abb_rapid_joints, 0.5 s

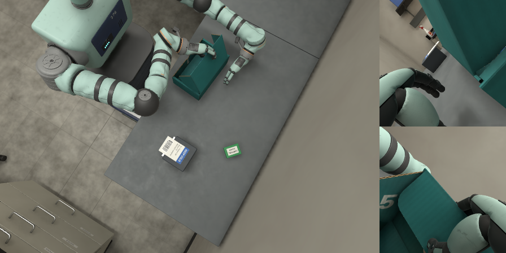R joints 97 14 -91 108 50 -106 141, 435 154 971, 46 18 -87, 82 30 49, 26, tips 14 27 102, 16 68 105, 3 64 104. L joints 52 32 -22 51 132 -103 -60, 556 175 842, 1 -35 -94, 11 93 -35, 70, tips 13 2 104, 17 -80 105, 4 -81 105. Torso joints 247. Base. Camera 597 -277 1888, -8 14 -99, 87 50 0
T_ROB_R: MoveAbsJ [96.7,13.8,-91.1,108.4,49.6,-105.6,141.3], vmax, fine, tool0;
T_ROB_R: g_MoveTo 26.1;
T_ROB_R: Set_thumb [14.3,27.3,102.0];
T_ROB_R: Set_index [16.5,67.6,105.2];
T_ROB_R: Set_middle [3.5,64.3,104.1];
T_ROB_L: MoveAbsJ [51.5,32.2,-22.4,51.1,132.2,-102.8,-59.7], vmax, fine, tool0;
T_ROB_L: g_MoveTo 69.8;
T_ROB_L: Set_thumb [13.0,2.0,104.4];
T_ROB_L: Set_index [17.3,-80.2,105.2];
T_ROB_L: Set_middle [3.6,-80.5,105.1];
Set_torso [247.1];
Set_base [0.0,0.0,0.0];

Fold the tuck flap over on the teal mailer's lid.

T_ROB_R: MoveAbsJ [96.8,13.9,-91.3,108.6,49.2,-105.5,141.1], vmax, fine, tool0;
T_ROB_R: g_MoveTo 7.8;
T_ROB_R: Set_thumb [13.3,32.1,101.8];
T_ROB_R: Set_index [17.5,54.2,103.6];
T_ROB_R: Set_middle [3.5,56.1,104.0];
T_ROB_L: MoveAbsJ [51.5,32.2,-22.4,51.2,132.2,-102.8,-59.7], vmax, fine, tool0;
T_ROB_L: g_MoveTo 69.7;
T_ROB_L: Set_thumb [13.0,1.9,104.5];
T_ROB_L: Set_index [17.3,-80.4,105.1];
T_ROB_L: Set_middle [3.6,-80.7,105.1];
Set_base [0.2,0.0,0.0];
